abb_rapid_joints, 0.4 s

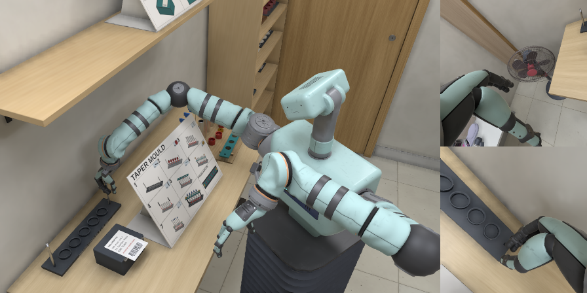R joints 100 81 -113 81 117 -73 96, 531 -461 102, -20 32 -93, 50 -78 -37, 13, tips 13 27 104, 18 52 105, 6 54 106. L joints 130 68 -82 115 126 -102 108, 440 116 376, 0 0 -100, -100 0 0, 81, tips 13 10 103, 18 -89 104, 3 -90 105. Torso joints 255. Base. Camera 814 523 1067, -48 -63 -61, -81 58 5
T_ROB_R: MoveAbsJ [100.0,81.0,-112.6,80.6,117.2,-72.6,95.6], vmax, fine, tool0;
T_ROB_R: g_MoveTo 13.5;
T_ROB_R: Set_thumb [12.9,26.9,104.2];
T_ROB_R: Set_index [17.7,51.8,105.4];
T_ROB_R: Set_middle [6.2,54.1,105.7];
T_ROB_L: MoveAbsJ [130.0,68.3,-81.6,115.4,126.1,-101.8,107.7], vmax, fine, tool0;
T_ROB_L: g_MoveTo 80.6;
T_ROB_L: Set_thumb [12.7,10.3,103.3];
T_ROB_L: Set_index [17.8,-89.0,104.3];
T_ROB_L: Set_middle [3.4,-89.5,105.2];
Set_torso [255.4];
Set_base [0.0,0.0,0.0];

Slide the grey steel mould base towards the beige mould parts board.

T_ROB_R: MoveAbsJ [99.8,92.3,-113.4,89.2,113.6,-72.4,94.5], vmax, fine, tool0;
T_ROB_R: g_MoveTo 11.8;
T_ROB_R: Set_thumb [12.9,27.0,104.1];
T_ROB_R: Set_index [17.7,52.3,105.7];
T_ROB_R: Set_middle [2.3,50.2,103.7];
T_ROB_L: MoveAbsJ [130.3,68.1,-81.7,115.6,126.3,-102.0,108.1], vmax, fine, tool0;
Set_base [-0.1,-0.1,0.0];
